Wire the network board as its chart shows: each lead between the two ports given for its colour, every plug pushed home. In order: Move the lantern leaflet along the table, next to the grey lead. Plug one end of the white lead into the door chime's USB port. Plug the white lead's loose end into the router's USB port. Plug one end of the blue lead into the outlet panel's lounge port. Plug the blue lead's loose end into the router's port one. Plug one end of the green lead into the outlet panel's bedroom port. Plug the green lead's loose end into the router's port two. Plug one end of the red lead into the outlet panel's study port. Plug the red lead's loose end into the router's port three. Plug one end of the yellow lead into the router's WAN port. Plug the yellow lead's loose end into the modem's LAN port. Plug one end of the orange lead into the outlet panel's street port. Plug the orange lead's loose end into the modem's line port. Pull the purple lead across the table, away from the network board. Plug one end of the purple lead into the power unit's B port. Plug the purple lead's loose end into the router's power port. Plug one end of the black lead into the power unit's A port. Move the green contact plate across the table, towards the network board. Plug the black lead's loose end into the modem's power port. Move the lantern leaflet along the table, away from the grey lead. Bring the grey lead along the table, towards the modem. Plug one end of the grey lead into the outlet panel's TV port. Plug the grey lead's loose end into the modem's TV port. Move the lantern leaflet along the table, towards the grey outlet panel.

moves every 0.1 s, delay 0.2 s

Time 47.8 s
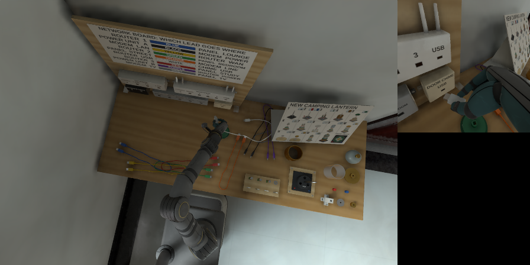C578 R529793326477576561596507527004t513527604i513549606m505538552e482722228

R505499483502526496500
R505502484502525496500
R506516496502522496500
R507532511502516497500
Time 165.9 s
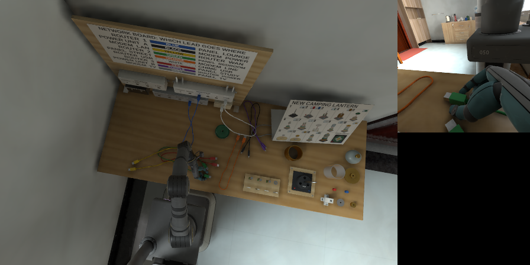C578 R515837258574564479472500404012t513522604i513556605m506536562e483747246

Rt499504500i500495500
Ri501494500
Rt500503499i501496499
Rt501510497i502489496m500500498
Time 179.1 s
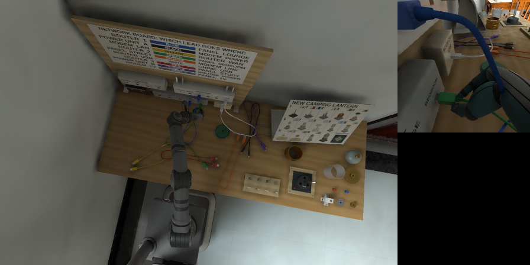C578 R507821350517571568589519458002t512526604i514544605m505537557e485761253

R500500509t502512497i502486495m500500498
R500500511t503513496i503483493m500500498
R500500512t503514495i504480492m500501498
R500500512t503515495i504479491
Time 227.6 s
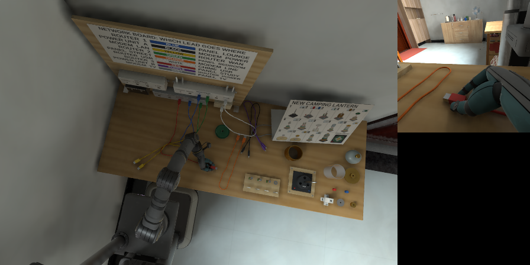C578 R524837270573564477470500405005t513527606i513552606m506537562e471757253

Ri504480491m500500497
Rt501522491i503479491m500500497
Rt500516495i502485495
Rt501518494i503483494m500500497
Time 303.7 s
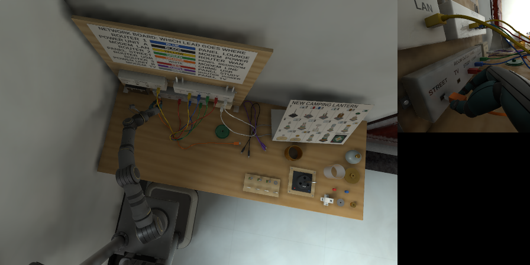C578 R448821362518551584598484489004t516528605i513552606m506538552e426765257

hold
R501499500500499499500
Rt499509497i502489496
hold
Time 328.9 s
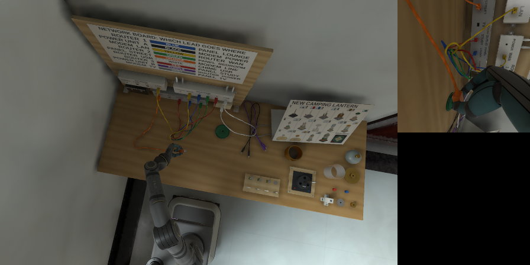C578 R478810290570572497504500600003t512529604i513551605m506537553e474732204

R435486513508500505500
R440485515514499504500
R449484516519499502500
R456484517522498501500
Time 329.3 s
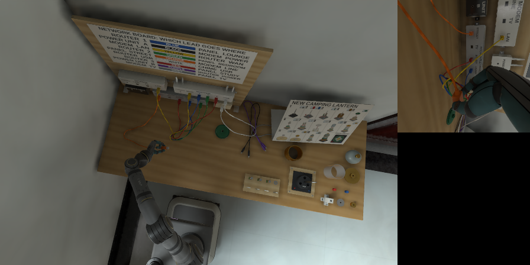C578 R455806294566575500505496600003t512529604i513551605m506537553e466738207

R460484518523496501500
R460483519522492501500
R459482520518487501500t504520492i503482493
R460482520513482501500
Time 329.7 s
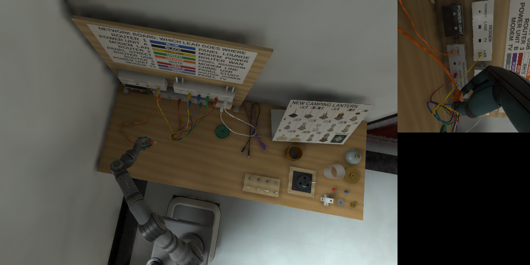C578 R440801301565574520503472596003t512529604i513551605m506537553e458745208

R463483519508478501500
R467484518504476500500
R469484517502475500500
R475487514500479500500
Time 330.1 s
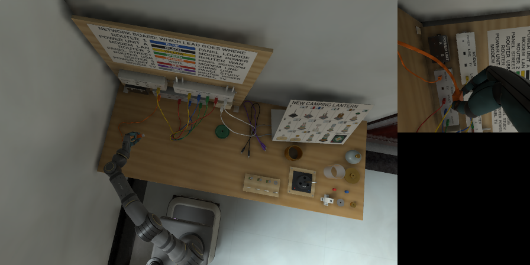C578 R426795308558570542485458590003t513529604i513552605m506537553e454748207

hold
R494496504
hold
R501499500
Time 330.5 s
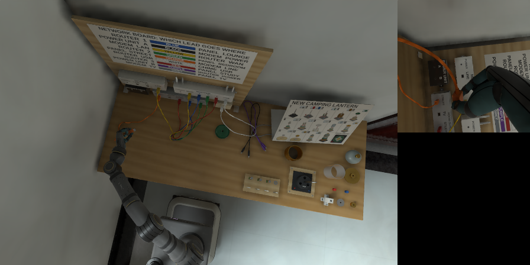C578 R418791313548569554466458584003t513529604i513552605m506537553e455747207

hold
R504499502500498500500
R519496513499493497500
R536493524497487493500
R552490530496483490500
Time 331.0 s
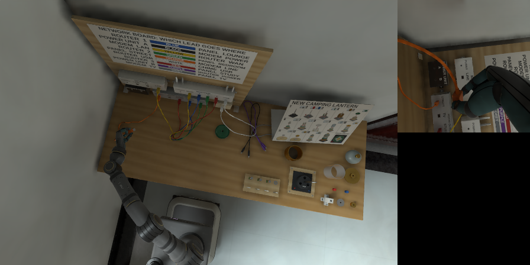C578 R418791313547569554465458584003t513529604i513552605m506537553e455747207

R557491528495481489500
R559492521495480489500t501519492i503481492
R559494514494480489500
R559495507494480489500
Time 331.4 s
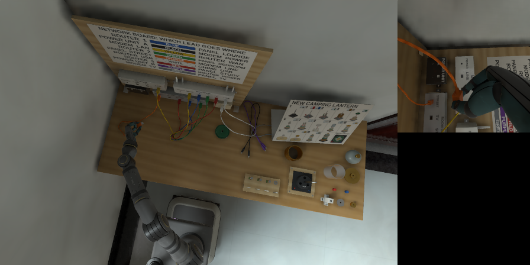C578 R431789321544567559448465578003t513529604i513552605m506537553e463741208

R559497501494480490500
R558499493494479490500e544482495
R559500486494479491500e547482492
R558501478494479492500e544482487
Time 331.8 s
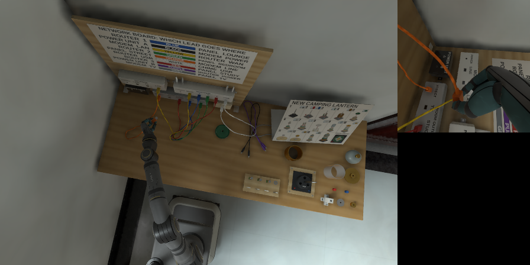C578 R450787325539566565428478566003t513529604i513552605m506537553e474735207

R556501471493479492500e534483483
R553503464493478493500e527484479
R551504458493478494500
R548504454493479496500
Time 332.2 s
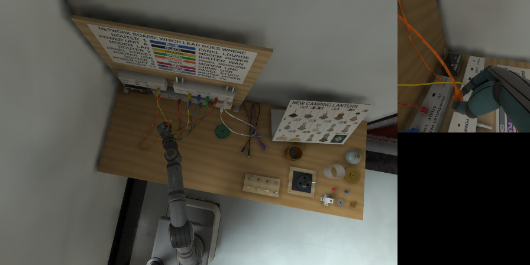C578 R469787319530566569412490547003t513529604i513552605m506537553e488729204

R542503454493481497500
R528502466495487499500
R515501481
hold
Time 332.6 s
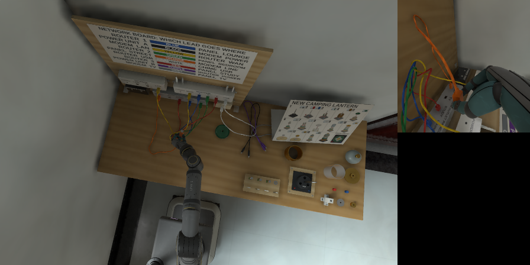C578 R484788305517570569403499525003t513529604i513552605m506537553e495724196

R501501500499499500500
hold
hold
hold
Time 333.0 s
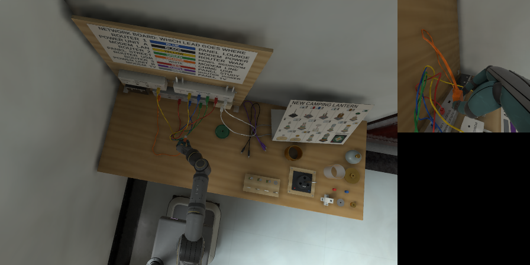C578 R488788300513572569402499519003t513529604i513552605m506537553e496723194

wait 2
B501502500
B503510500
B506521500
R499500501 B509534500
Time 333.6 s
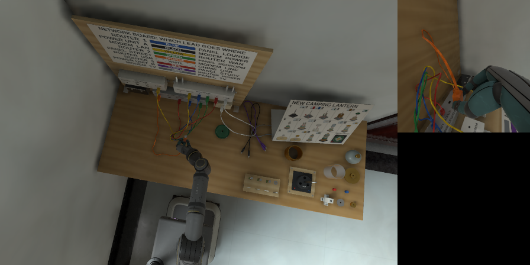C578 R487789300512572568402500518003t513529604i513552605m506537553e496723194

B512544500
B515553500
B518560500
B519565500
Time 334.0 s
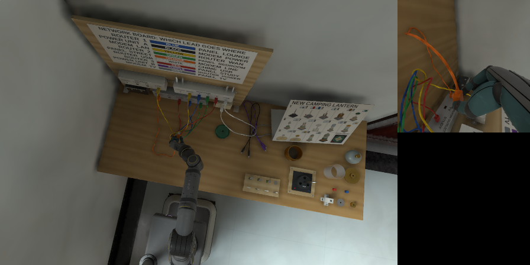C578 R477789306512572568402499518003t512529604i513552605m506537553e485723200

B520569500
B520570500
Rt503518493i503480492 B519568500
B518564500
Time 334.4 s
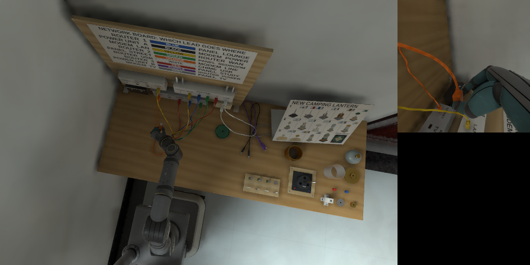C578 R453789318512572568402500518003t512529604i513552605m506537553e462723212

B517558500
B515551500
B512542499
B508531499
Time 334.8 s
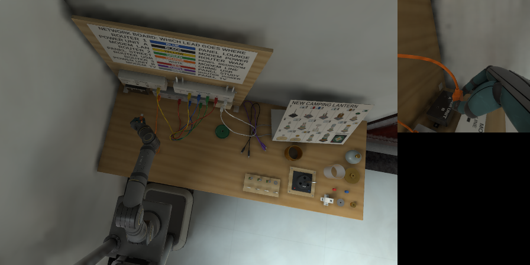C578 R432789328513572568402500518003t513529604i513552605m506537553e438723224

B505519500
hold
hold
hold
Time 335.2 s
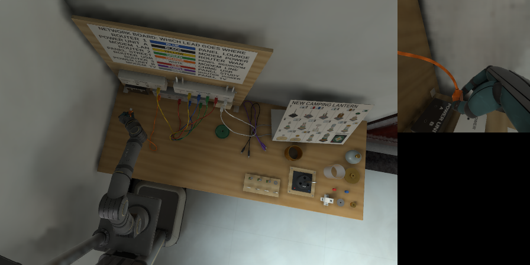C578 R417789336513572568402500519003t513529604i513552605m506537553e426723230

hold
hold
hold
hold
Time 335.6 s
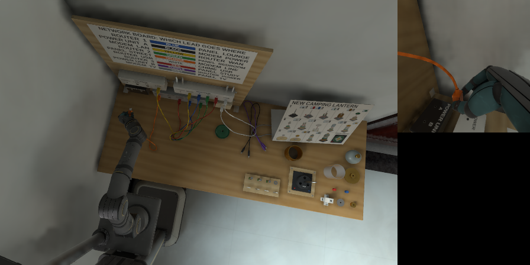C578 R417789336513572568402500518003t513529604i513552605m506537553e425723230

hold
R505500522
R510500545
R515500564
R515500568
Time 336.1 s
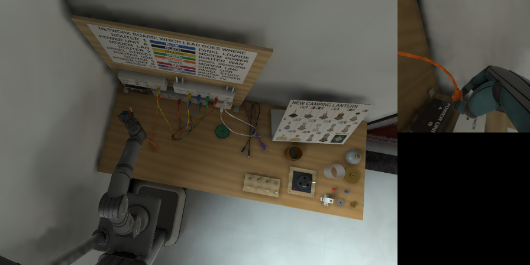C578 R418788339513572568402500519003t513529604i513552605m506537553e425724231

R513499560
R510499550
R506499531
R503500516
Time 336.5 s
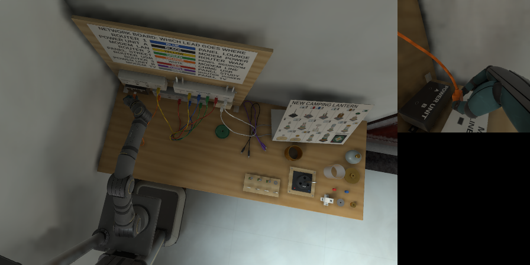C578 R422789360512573568402500518003t513529604i513552605m506537553e427736249

hold
R501499501
hold
hold
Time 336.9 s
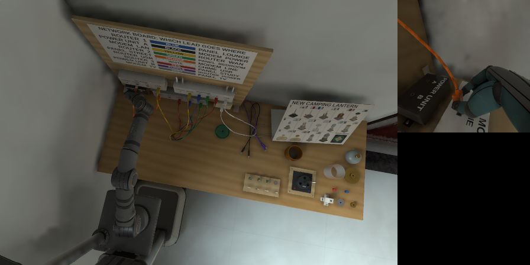C578 R423789366513572568402500518003t513529604i513552605m506537553e428744255

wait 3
R500502503506500499500
R500504505511500498500
hold
R500502502506501498500
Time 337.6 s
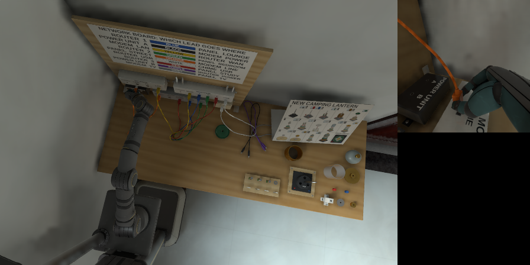C578 R423789366513571569402500518003t513529604i513552605m506537553e428744255

hold
hold
hold
hold
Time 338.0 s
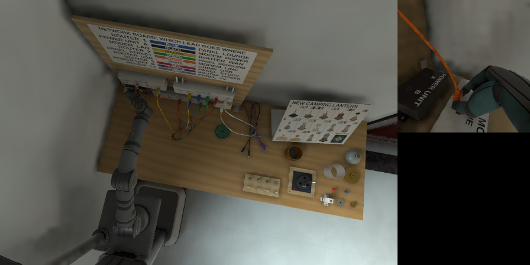C578 R423790368515564575402500519003t513529604i513552605m506537553e428742254

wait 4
R501499501
R502499503
R502499504
R502499505
R502499504
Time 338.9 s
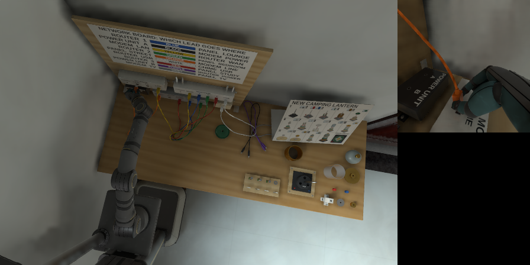C578 R423790368515564575402500519003t513529604i513552605m506537553e428743254

R502498503
R502498503
R502497503
hold
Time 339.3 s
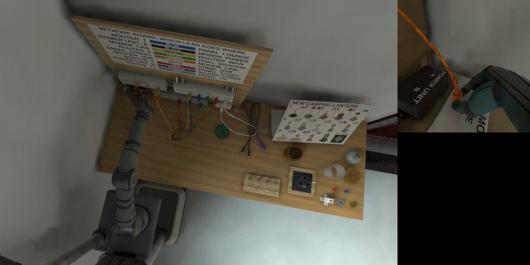C578 R424789369515564575402500519003t513529604i513552605m506537553e429744255

hold
hold
Rt500518493
Rt500520492i504478490
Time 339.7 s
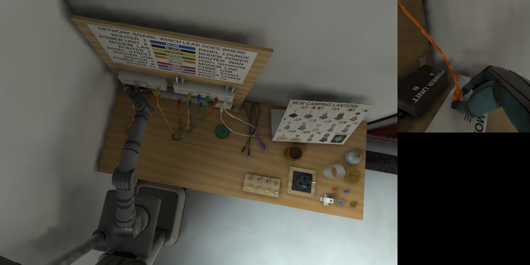C578 R424789370515564575402500519003t514529604i513552605m506537553e429745256

R502500503t500521491i504477489
R502500505t501522491
R503500506
R503500506
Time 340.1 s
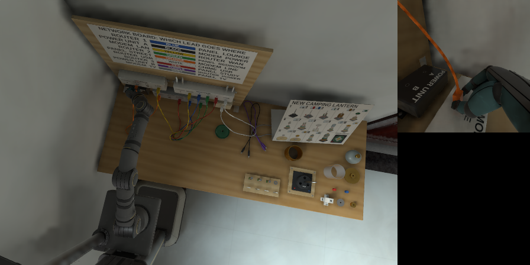C578 R424789370515564575402500519003t514529604i513551605m506537553e429745256

R503500505
hold
hold
hold
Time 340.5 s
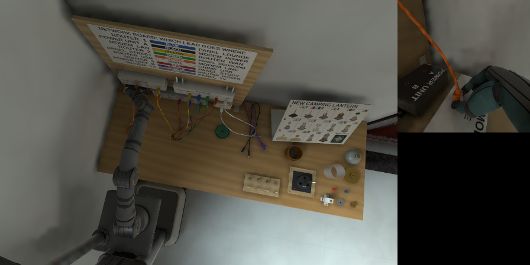C578 R424789371515565575402500519003t514529604i514551605m506537553e429747257

R502500501t500517494i503482493
R502500499500500500500t500506498i501494498
R501500495t500499500i499500500
R500502491i497501500
R498503485t500498500i499501500
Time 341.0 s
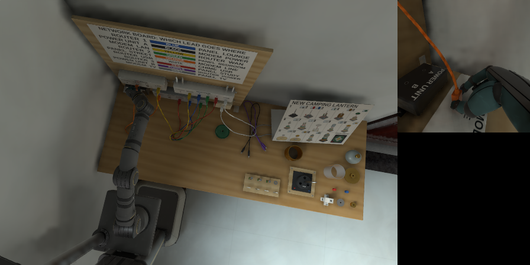C578 R424788371515564575402500519004t515528604i517551605m506537553e429746257

R496504481t500498500i500501500
R497502484t500497500i500501499
R498501491t500498500
Rt499497500i499501500m500499504
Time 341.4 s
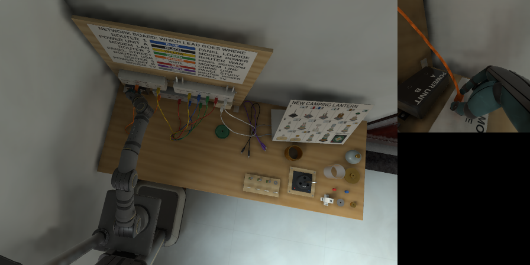C578 R424790367515564575402500519007t514526604i514554605m506537553e429742254

Rm500499506
Rm500499507
Rm500500505
Rt500505500i500496500m500500504
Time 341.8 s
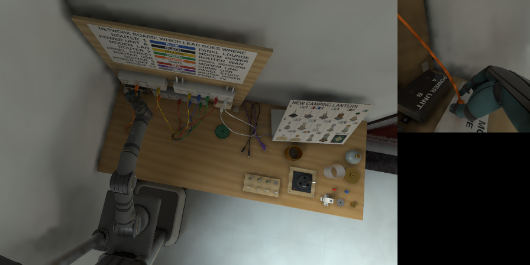C578 R423790365515564575402500519010t514524604i514555605m506537555e428740252

R501499500
Ri500495500
Rt499504500i500495500
Rt499504500i500495500
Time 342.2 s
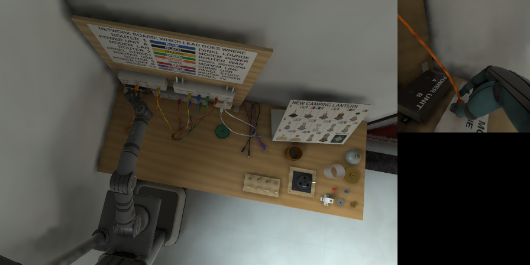C578 R423790365515565575402500519006t513526604i513553605m506536562e428740252

Rt499504500i500495500
Rt500505500i501495500
Rt500505500i501494500
Rt500502499i500497499
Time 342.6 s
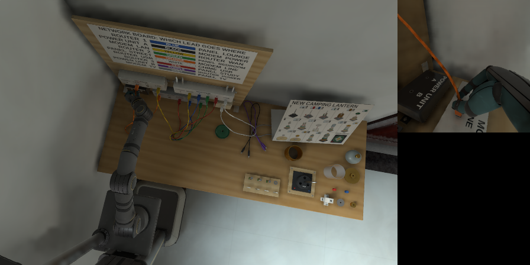C578 R423790365515565575402500519000t513530605i513548606m506536562e428740252

Rt501508497i502490496m500500499
Rt501514496i502486495m500500497
hold
Rt501515495m500500497
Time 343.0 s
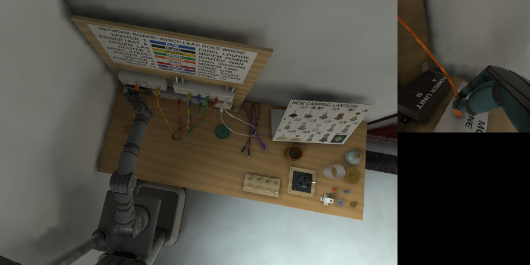C578 R423790365515565575402500519000t513530605i514544606m506536562e428740252

Rt501516495i502487495m500500497
hold
Rt501513496i502491496m500500497
R501500502
R502500503m500500497
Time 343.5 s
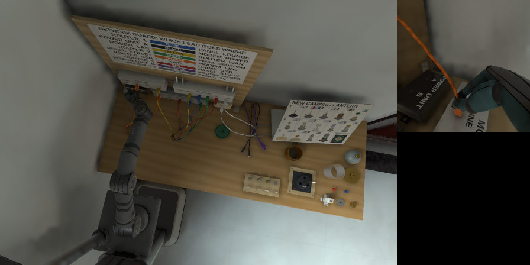C578 R423790365515565575402500519000t513531606i515543605m506536557e428740252

R502500505
R503500507t500512496i501488496m500501498
R504501509t500514495i501487495
R505501510t500516494i501485494
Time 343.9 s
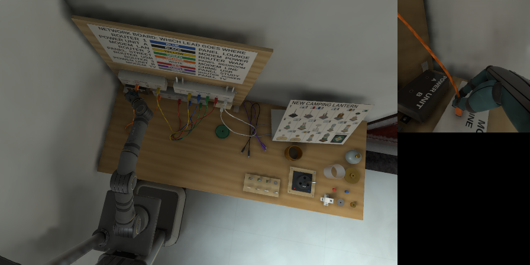C578 R423790365514565575402500519000t514533605i515544605m506536554e428741252

R505501510t500517493i501484493m500501499
R504501511t500518493i501483492
R505501512t501519492i503482491
Rt500519492
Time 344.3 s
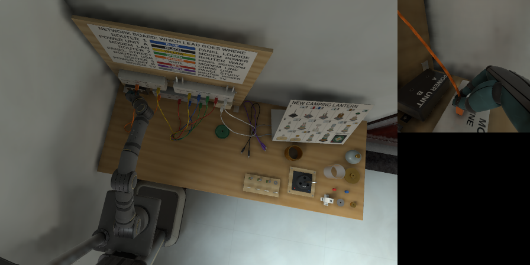C578 R424790366514565575402500518000t515535605i515540605m506538553e429742254

hold
hold
hold
R504498508
